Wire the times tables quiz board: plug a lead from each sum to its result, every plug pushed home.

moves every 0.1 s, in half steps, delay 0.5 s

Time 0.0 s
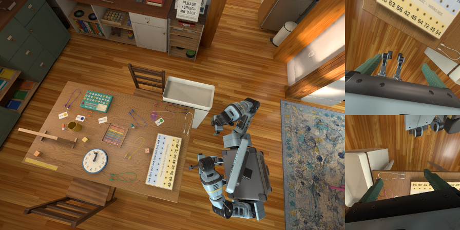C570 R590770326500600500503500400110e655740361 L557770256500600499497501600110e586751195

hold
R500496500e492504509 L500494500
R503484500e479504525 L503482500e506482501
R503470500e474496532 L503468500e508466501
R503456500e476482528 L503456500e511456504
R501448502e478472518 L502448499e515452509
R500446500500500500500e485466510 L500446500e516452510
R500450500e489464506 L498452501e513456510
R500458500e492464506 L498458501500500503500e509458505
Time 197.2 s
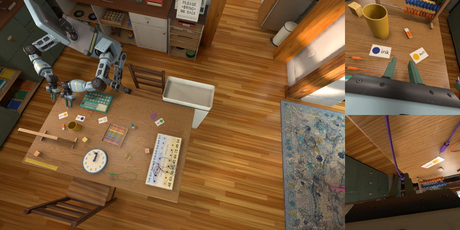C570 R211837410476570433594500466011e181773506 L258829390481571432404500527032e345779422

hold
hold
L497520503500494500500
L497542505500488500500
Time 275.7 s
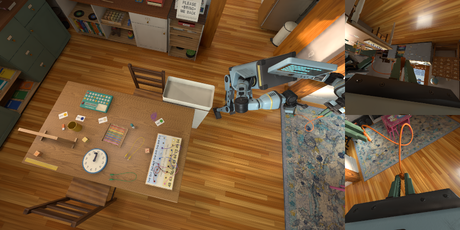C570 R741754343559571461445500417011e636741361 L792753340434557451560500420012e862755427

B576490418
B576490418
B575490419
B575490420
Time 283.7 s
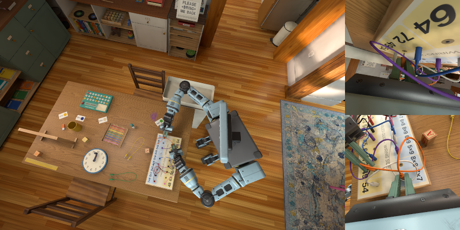C570 R494835317485575436403500523011e538779420 L513835302476557578404500471012e575794199

hold
R500508503
hold
R501508504 L500512500
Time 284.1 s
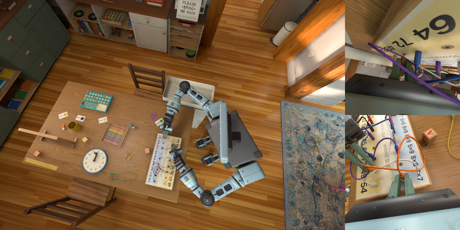C570 R494836317485575435403500523011e538779420 L514837302476557578404500471012e575795199

R501510504 L500518500
R501512504 L499522498
R501512504 L499522498
R501512504 L499526498
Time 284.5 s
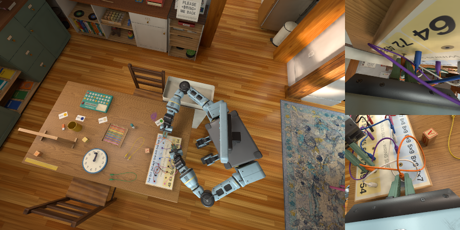C570 R494837317485574435403500523011e538780419 L514837302476557578404500471012e576796199

R501512504 L500530497
L499530498
hold
hold
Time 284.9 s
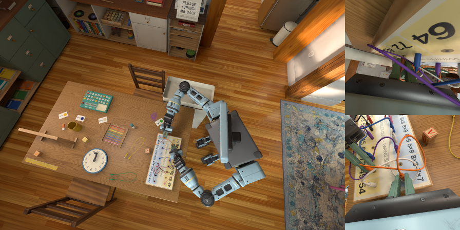C570 R494838317484574435403500523011e538780419 L514838302475556579404499471012e576797199

R499520506 L500530497
R498526504 L502536496
hold
R498522504 L502538496
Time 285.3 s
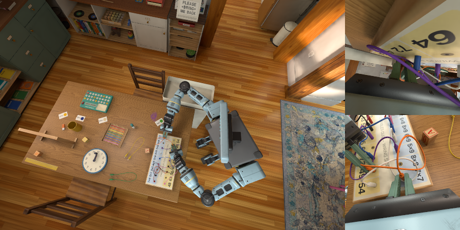C570 R494838317484574435403499523011e538780419 L514839302475555579405499470012e576798199

hold
hold
R498526504
R498528504
